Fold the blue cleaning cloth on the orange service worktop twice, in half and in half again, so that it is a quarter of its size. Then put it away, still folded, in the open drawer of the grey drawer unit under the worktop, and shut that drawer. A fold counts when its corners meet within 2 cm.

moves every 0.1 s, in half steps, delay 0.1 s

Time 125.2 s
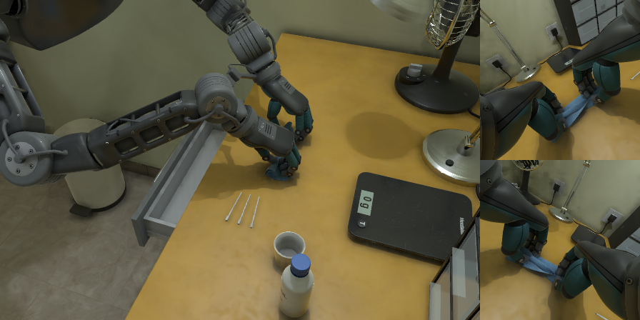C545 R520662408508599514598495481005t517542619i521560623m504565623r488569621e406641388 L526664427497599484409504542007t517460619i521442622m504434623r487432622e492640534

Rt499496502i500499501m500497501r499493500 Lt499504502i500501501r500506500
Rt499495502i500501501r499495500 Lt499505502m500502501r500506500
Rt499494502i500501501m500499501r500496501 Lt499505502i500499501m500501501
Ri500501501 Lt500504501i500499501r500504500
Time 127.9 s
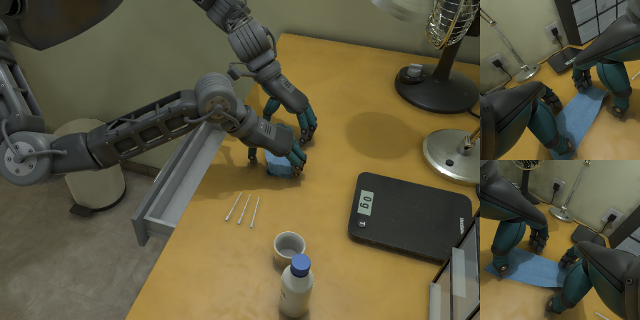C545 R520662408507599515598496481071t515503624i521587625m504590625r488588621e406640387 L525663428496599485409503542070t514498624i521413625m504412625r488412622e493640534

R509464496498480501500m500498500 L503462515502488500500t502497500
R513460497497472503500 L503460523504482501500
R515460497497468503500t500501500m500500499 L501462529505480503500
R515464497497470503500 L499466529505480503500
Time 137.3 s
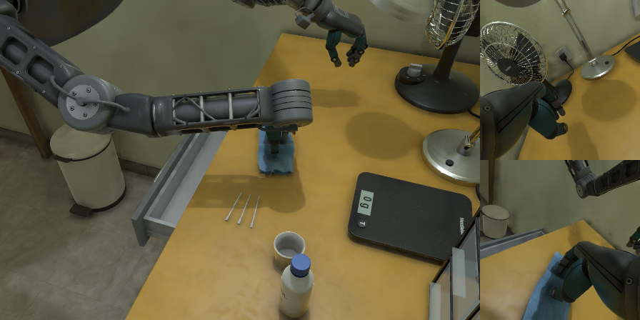C545 R520662421500600500501500600032t515523625i521570625m504571625r488571622e435620401 L561636461514599507401514498015t515468624i521438625m504438625r488438622e504624539

Ri500495500m500495500r500494500
Rt500506500i500495500m500495500r500494500
Ri500495500m500495500r500494500
Rt500505500i500495500m500495500r500494500
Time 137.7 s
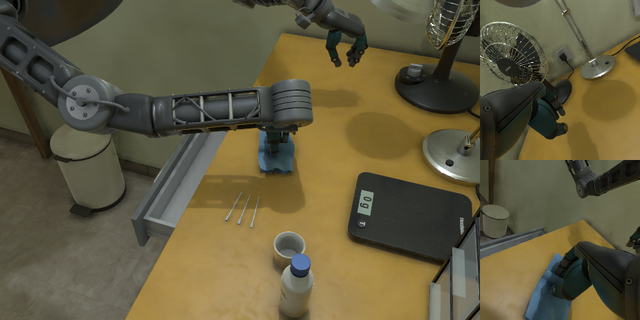C545 R520662421500600500501500600021t515528625i521565625m504565625r488564622e435620401 L561636461514599507401514498015t515468624i521438625m504438625r488438622e504624539

Rt500506500i500495500m500495500r500494499
Rt500506500i500495500m500495500r500494500
Rt500506500i500495500m500495500r500495500
R497508503t500507499i500495500m500495500r500495500
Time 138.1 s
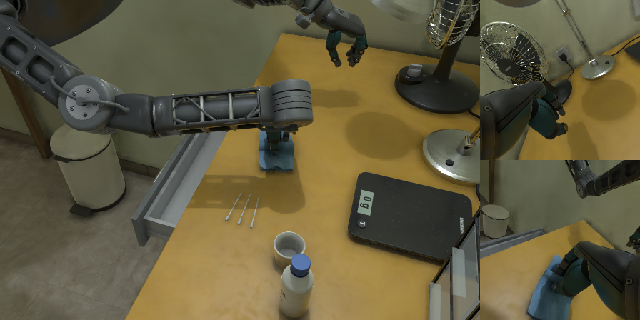C545 R520662421500600500501500600010t515534625i521559625m504558625r488556622e435620401 L561636461514599507401514498015t515468624i521438625m504438625r488438622e504624539

Rt501507499i500495500m500495500r500494500
Rt501506500i500494500m500495500r500495500
Rt501501499i500494499m500494499r500496500
Ri500493498m500494499
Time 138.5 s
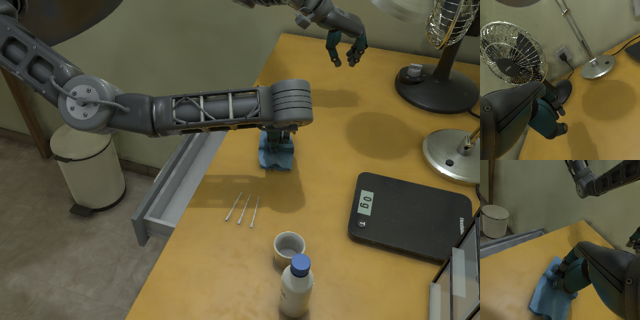C545 R520662421500600500501500600001t514537625i521554626m504553626r488549622e435620401 L561636461514599507401514498015t515468624i521438625m504438625r488438622e504624539

Rt501507498i500495498m500498498
Rt501513497i499494498m500498498
Rt502517495i499493497m500497498
Rt502516495i499491497
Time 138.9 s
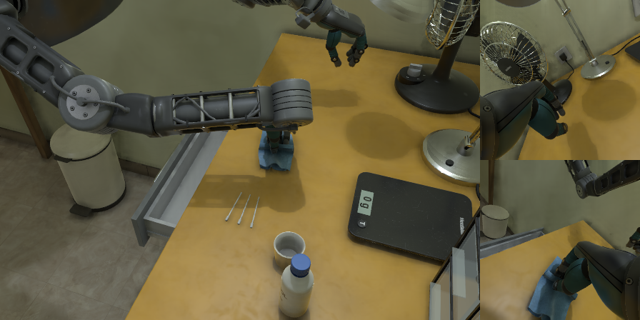C545 R520662421500600500501500600000t515537625i522552626m504552625r488547622e435620401 L561635461514599507401514498015t515468624i521438625m504438625r488438622e504624539

hold
hold
R498506500
R498502500
R498496500
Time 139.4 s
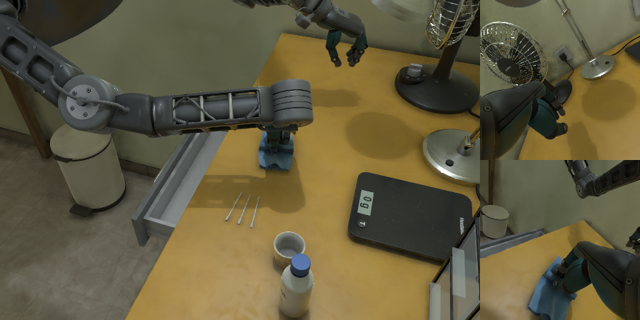C545 R520662421500600500501500600000t515538625i522552626m503552626r488547622e435620401 L561636461514599507401514498015t515468624i521438625m504438625r488438622e504624539

R499484498
R499468496
R500454492
R500446490498500500500
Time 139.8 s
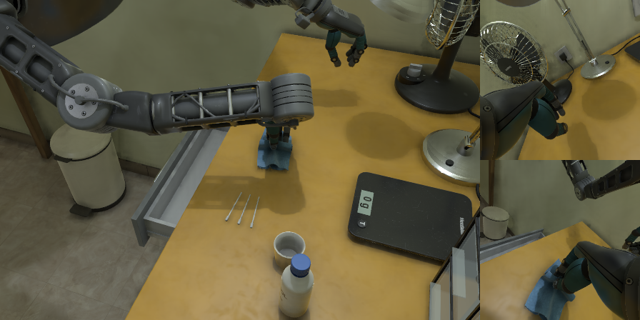C545 R520658421500600501501499600000t515538625i522552626m503551625r488547622e435619401 L561636461514599507401514498015t515468624i521438625m504438625r488438622e504624539

R500444484496500499500e503464480
R499450477494500501500e503458480
R501454469492500500500
R500460465492500500500
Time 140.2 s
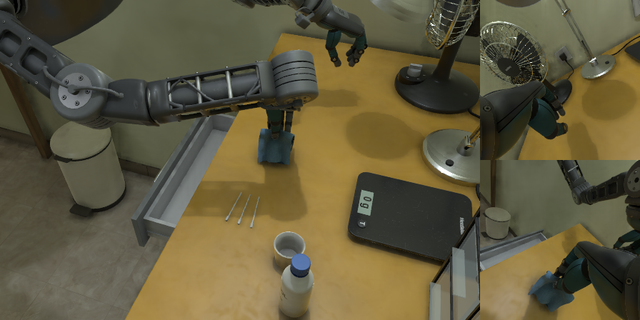C545 R520647417500600497501503600000t515538625i522552626m503551625r488547622e436613397 L561635461514599507401514498015t515468624i521438625m504438625r488438622e504624539

R500468467492500500500
R500478475494500501500
R501486486496500501500e501480496
hold
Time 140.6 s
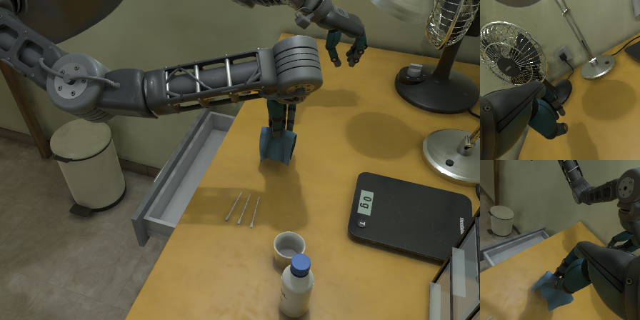C545 R520641410500600492501508600000t515538625i522552626m503551625r488547622e437607396 L561636461514599507401514498015t515468624i521438625m504438625r488438622e504624539

hold
hold
hold
hold
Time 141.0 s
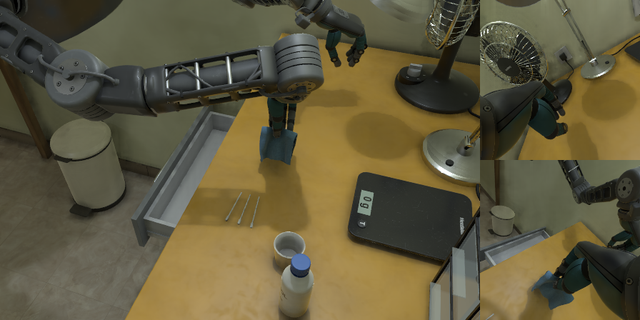C545 R520640410500600491501509600000t515538625i522552626m503551625r488547622e437606396 L561636461514599507401514498015t515468624i521438625m504438625r488438622e504624539

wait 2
R499502498494500501500
R499502496488500499500
R499504494480500499500
R500506492473500500500
R500508492467500500500
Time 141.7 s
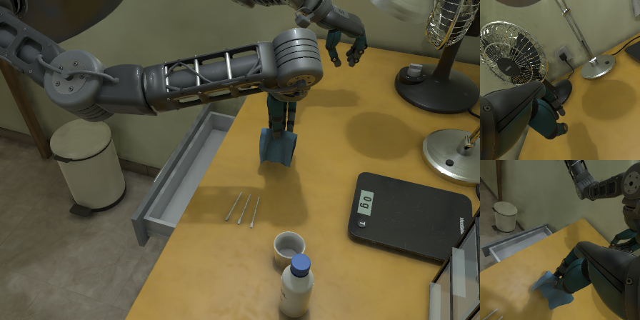C545 R519641409500599483501517599000t515538625i522552626m503551625r488547622e436606395 L561636461514599507401514498015t515468624i521438625m504438625r488438622e504624539

R500512492467500500500
R500516498469500501500
R501520504475500500500
R501524515484500500500
